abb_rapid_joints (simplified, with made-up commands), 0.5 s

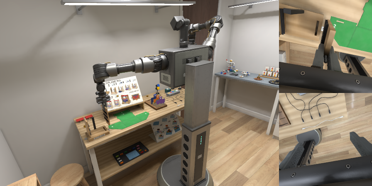R joints -20 133 23 109 -72 36 132, 427 -467 534, 0 0 -100, 0 -100 0, 110. L joints 101 81 -125 96 -66 0 -72, 366 605 219, 0 -1 -100, 7 -100 1, 10. Torso joints 918. Base. Camera -885 875 840, 83 -41 -37, -47 -88 -8
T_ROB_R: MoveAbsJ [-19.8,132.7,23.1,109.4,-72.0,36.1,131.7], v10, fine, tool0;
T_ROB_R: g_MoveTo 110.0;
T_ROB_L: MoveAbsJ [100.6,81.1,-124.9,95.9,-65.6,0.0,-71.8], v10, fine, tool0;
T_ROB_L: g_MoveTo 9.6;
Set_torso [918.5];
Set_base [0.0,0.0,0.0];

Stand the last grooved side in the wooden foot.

T_ROB_R: MoveAbsJ [-19.7,132.8,23.1,109.4,-72.1,36.2,131.6], v10, fine, tool0;
T_ROB_L: MoveAbsJ [97.8,81.6,-126.1,91.0,-61.4,1.1,-77.3], v80, fine, tool0;
T_ROB_L: g_MoveTo 0.0;
